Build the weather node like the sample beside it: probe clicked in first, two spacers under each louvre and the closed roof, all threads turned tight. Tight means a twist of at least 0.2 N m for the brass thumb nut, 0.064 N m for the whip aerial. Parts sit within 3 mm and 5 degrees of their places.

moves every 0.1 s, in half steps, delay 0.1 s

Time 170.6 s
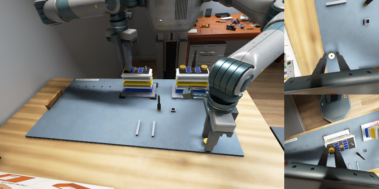C540 R475586401500600500576500435023e398525436 L544617320500600500516500599040e608538376

R503498503500660500500
R503498503500660500500
R503498503500658500500e501496497
R503498503500658500500
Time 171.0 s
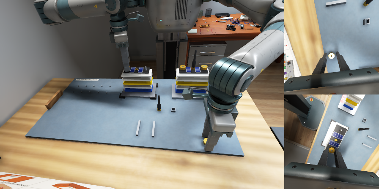C540 R475586401500600500500500400023e398525436 L544618320500600500516500599040e608538376

R503498503500658500500
R503500503500658500500
R503500503500658500500e501498497
R503500503500658500500
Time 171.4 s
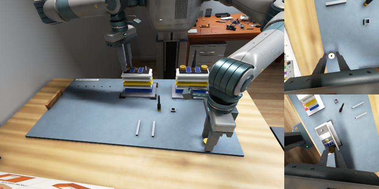C540 R475586401500600500424500435023e398524436 L544617320500600500516500599040e608538376

R503500503500658500500
R503500501500658500500e502496499 Le491504499
R503500501500658500500
R503500501500658500500
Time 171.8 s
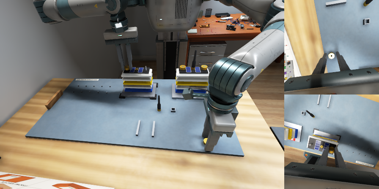C540 R475586401500600500400500504023e398523436 L544618320500600500516500599040e608538376

R503500501500658500500
R503500501500656500500e498494501
R503500501500656500500
R503500501500656500500
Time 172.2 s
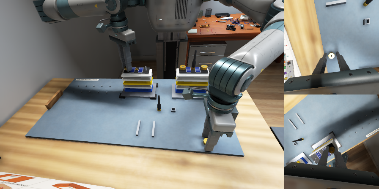C540 R475586401500600500446500584023e398523436 L544617320500600500516500599040e608538376

R503500501500624500500
R503500503500578500500
hold
hold
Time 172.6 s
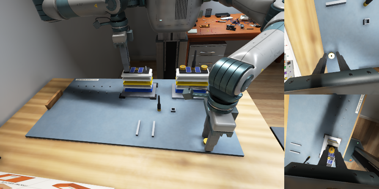C540 R475586401500600500503500600023e398522436 L544617320500600500516500599040e608538376

hold
hold
R501500504500500500510
hold
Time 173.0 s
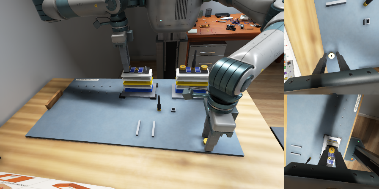C540 R475586401500600500509500600023e398522436 L544617320500600500516500599040e608538376

hold
R503498501
R503496501500484500500
R503496501500442500500
R503494501500398500500
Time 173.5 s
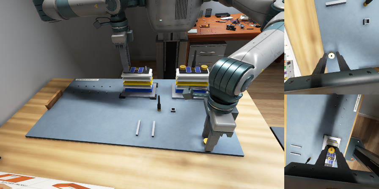C540 R475587401500600500508500600033e398522436 L544617320500600500516500599040e608538376

R501496502500364500500
R501496502500350500500e503502497
R501498502500344500500
R501498502500344500500
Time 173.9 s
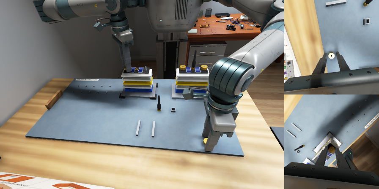C540 R475586401500600500448500586033e398523436 L544617320500600500516500599040e608538376

R501500502500342500500
R501498502500342500500
R503498501498342501500e499504498
R503498501498344501500
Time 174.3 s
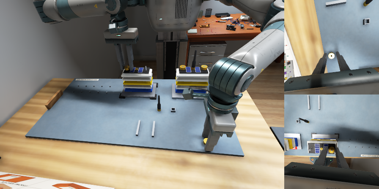C540 R475586401500600501402500517033e398523436 L544618320500600500516500599040e608537376

R503498501500344500500
R501498502500344500500
R501498502500342500500
R501498504500342500500e501502497
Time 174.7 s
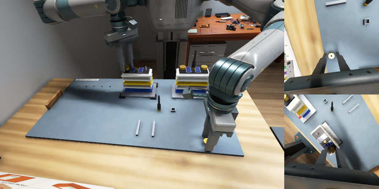C540 R475586401500600500422500437033e398524436 L544617320500600500516500599040e608537376

R503498503500342500500
R503498503500344500500
R503498501500344500500
R503498501498344501500e503502497
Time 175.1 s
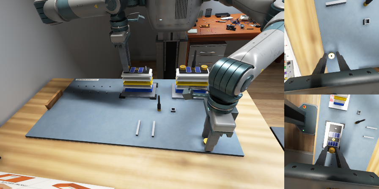C540 R475586401500600501496501400033e398524436 L544617320500600500516500599040e608538376

R501498502498342501500
R501498502500342500500
R501498502500342500500
R503498501500342500500
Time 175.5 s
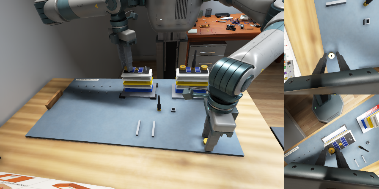C540 R475586401500600500573500432033e398525436 L544617320500600500516500599040e608538376

R503498501500342500500e501504497
R503498503500344500500
R501498504500344500500
R501498502500344500500
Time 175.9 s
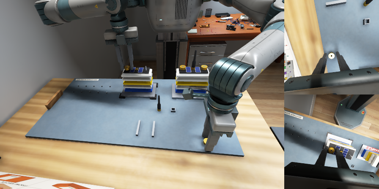C540 R475586401500600500599500510033e398525436 L544618320500600500516500599040e608538376

R501498502500348500500e498502501
R501498502500386500500
R503498501500432500478
hold
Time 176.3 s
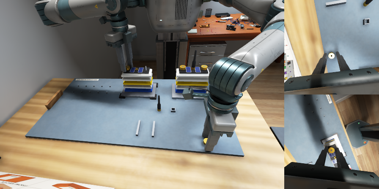C540 R475586401500600500562500579033e398526436 L544617320500600500516500599040e608538376

hold
hold
R503498503500504500500
R503498503500540500500
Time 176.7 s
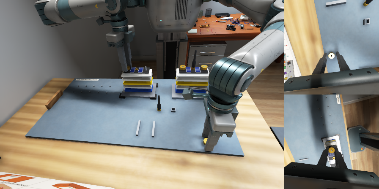C540 R475586401500600500551500586025e398526436 L544617320500600500516500599040e608538376

R503498503500586500500
R503498503500624500500
R503498503500644500500
R503498503500650500500e499496498
